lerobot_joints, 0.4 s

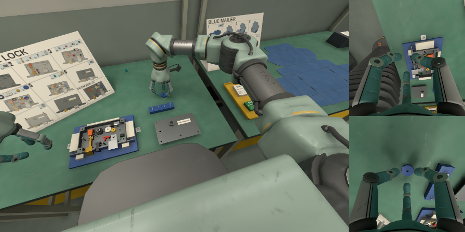R joints 87 19 -98 70 -119 96 45, 595 -109 34, 0 0 -100, -92 39 -1, 38, tips 0 -27 146, 24 14 147, -24 14 147. L joints 104 71 -92 130 -119 118 39, 353 331 170, 0 0 -100, 94 33 0, 41, tips 0 21 147, 18 -11 147, -37 -22 146. Torso joints 314. Base. Camera 95 -19 537, 54 -17 -82, -29 -96 0
{"right_j1.pos": 87.3, "right_j2.pos": 18.7, "right_j3.pos": -98.1, "right_j4.pos": 70.0, "right_j5.pos": -119.1, "right_j6.pos": 96.5, "right_j7.pos": 45.2, "right_grip.pos": 27, "right_thumb_x.pos": 0.0, "right_thumb_y.pos": -27.2, "right_thumb_z.pos": 146.3, "right_index_x.pos": 23.6, "right_index_y.pos": 13.6, "right_index_z.pos": 146.8, "right_middle_x.pos": -23.5, "right_middle_y.pos": 13.8, "right_middle_z.pos": 146.8, "left_j1.pos": 104.4, "left_j2.pos": 71.0, "left_j3.pos": -91.7, "left_j4.pos": 130.0, "left_j5.pos": -118.8, "left_j6.pos": 118.3, "left_j7.pos": 38.9, "left_grip.pos": 29, "left_thumb_x.pos": 0.0, "left_thumb_y.pos": 20.6, "left_thumb_z.pos": 146.6, "left_index_x.pos": 18.4, "left_index_y.pos": -10.8, "left_index_z.pos": 146.9, "left_middle_x.pos": -37.0, "left_middle_y.pos": -21.9, "left_middle_z.pos": 146.4, "t1.pos": 313.5, "forward.pos": 0.0, "left.pos": 0.0, "turn_left.pos": 0.0}

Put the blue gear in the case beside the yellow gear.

{"right_j1.pos": 86.8, "right_j2.pos": 19.2, "right_j3.pos": -98.1, "right_j4.pos": 69.9, "right_j5.pos": -118.9, "right_j6.pos": 96.4, "right_j7.pos": 45.1, "right_grip.pos": 27, "right_thumb_x.pos": 0.0, "right_thumb_y.pos": -27.3, "right_thumb_z.pos": 146.3, "right_index_x.pos": 23.7, "right_index_y.pos": 14.0, "right_index_z.pos": 146.8, "right_middle_x.pos": -23.5, "right_middle_y.pos": 14.1, "right_middle_z.pos": 146.7, "left_j1.pos": 104.4, "left_j2.pos": 71.0, "left_j3.pos": -91.7, "left_j4.pos": 130.0, "left_j5.pos": -118.8, "left_j6.pos": 118.3, "left_j7.pos": 38.9, "left_grip.pos": 29, "left_thumb_x.pos": 0.0, "left_thumb_y.pos": 20.5, "left_thumb_z.pos": 146.6, "left_index_x.pos": 19.1, "left_index_y.pos": -10.8, "left_index_z.pos": 147.2, "left_middle_x.pos": -37.1, "left_middle_y.pos": -22.0, "left_middle_z.pos": 146.3, "t1.pos": 313.5, "forward.pos": 0.0, "left.pos": 0.0, "turn_left.pos": 0.0}
